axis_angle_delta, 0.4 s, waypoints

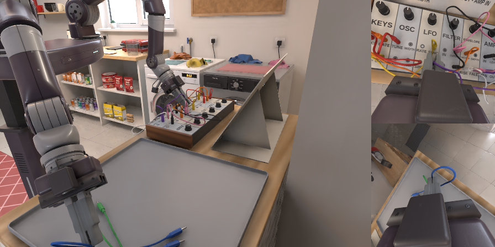R 454 -581 963, 50 -50 -71, -85 -45 -28, 1. L 490 134 933, 60 -25 -76, -38 -92 0, 10. Base. Camera 655 -825 1286, -16 89 -42, 99 16 -3

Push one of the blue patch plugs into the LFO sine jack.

right position: -0.2 0.0 0.3; rotation: -0.83 -0.02 0.56 10.6; gripper: 0.0
left position: 0.0 0.0 0.1; rotation: -0.83 0.56 -0.02 0.3; gripper: 0.0
base: 0.0 0.0 0.0
